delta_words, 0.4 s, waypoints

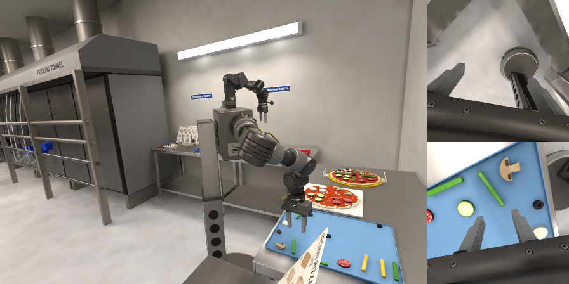R 297 547 812, 0 100 0, -72 0 69, 48. L 386 212 1763, 0 100 0, 10 0 -100, 110. Base. Camera 624, -2 20 98, 100 8 0

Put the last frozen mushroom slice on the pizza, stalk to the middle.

R left 70 down 29 near 25 ccw 2 L right 0 B500500500
